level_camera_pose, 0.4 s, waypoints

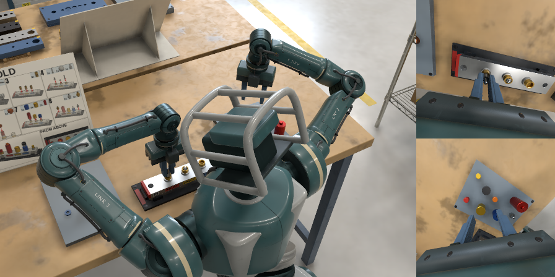R 174 992 1153, 0 100 0, 96 0 -28, 48. L -82 1062 902, 0 100 0, 88 0 48, 12. Base. Camera 1138, 2 72 70, 100 -3 0
R544748538500600500596500472048 L480765475500600500588500548012 B500500500

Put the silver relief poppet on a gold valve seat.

L480767475500600500588500548000
